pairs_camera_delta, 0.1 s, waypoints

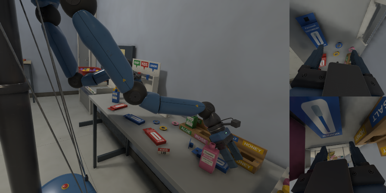R 358 253 573, 40 87 -29, 73 -12 67, 62. L -34 5 953, 36 91 20, 85 -41 34, 76. Base. Camera 421, 10 -95 -28

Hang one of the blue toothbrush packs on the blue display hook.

R: position x=+0 y=+0 z=+0 | L: position x=-6 y=+77 z=-35 rotation rx=-19.8 ry=-14.8 rz=-0.5 | base forward=+0 left=+0 turn_left=+0.0
